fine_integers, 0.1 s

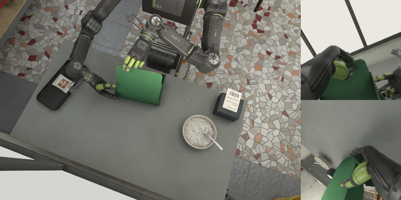R 588 -93 112, -12 99 5, 19 8 -98, 85, tips 15 -3 125, 24 97 125, 6 97 125, -10 40 66, -21 39 59. L 525 -51 286, 65 -22 -73, -76 -10 -64, 0, tips 16 -40 123, 23 -55 124, 7 -52 124, -10 -41 57, -22 -41 52. Base. Camera 893 154 1134, -30 -7 -95, -34 94 4
58848,-9348,11236,-14974,-2449,-648,8498,1504,-312,12454,2366,9675,12540,629,9698,12519,-989,4043,6596,-2105,3933,5935,52462,-5054,28594,-18924,18684,-9477,0,1577,-4010,12277,2349,-5466,12410,656,-5195,12433,-959,-4087,5737,-2155,-4087,5222,0,0,0

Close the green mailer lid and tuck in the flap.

58523,-9338,11236,-14965,-2447,-640,8490,1511,-301,12457,2363,9695,12536,623,9639,12518,-986,3991,6548,-2157,3929,5933,50487,-5320,26967,-17606,17858,-10357,0,1666,-5660,11596,2190,-4697,12106,522,-4116,11841,-966,-4086,5716,-2146,-4157,5078,-1,8,2
